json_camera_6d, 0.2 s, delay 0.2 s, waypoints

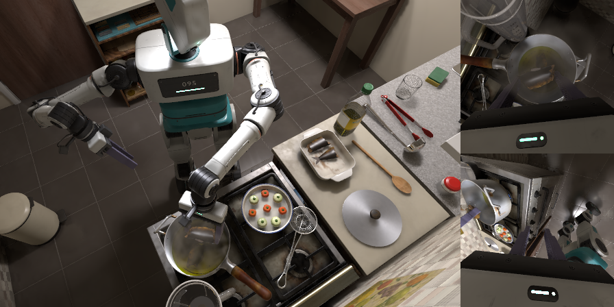R -345 27 988, 50 53 69, -50 -48 72, 40. L -87 250 895, -8 69 72, -94 -30 18, 91. Base. Camera 1978, -1 -48 -88
{"right": {"position": [-0.345, 0.027, 0.988], "rotation": [-0.711, 0.703, -0.023, -0.497, -0.480, 0.723], "gripper": 0.040}, "left": {"position": [-0.087, 0.250, 0.895], "rotation": [-0.344, 0.659, -0.668, -0.935, -0.303, 0.183], "gripper": 0.091}, "base": [0.000, 0.000, 0.000]}

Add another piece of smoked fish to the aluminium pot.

{"right": {"position": [-0.345, 0.028, 0.987], "rotation": [-0.710, 0.704, -0.022, -0.497, -0.479, 0.723], "gripper": 0.040}, "left": {"position": [-0.113, 0.307, 0.936], "rotation": [-0.336, 0.651, -0.681, -0.938, -0.294, 0.183], "gripper": 0.090}, "base": [0.000, 0.000, 0.000]}
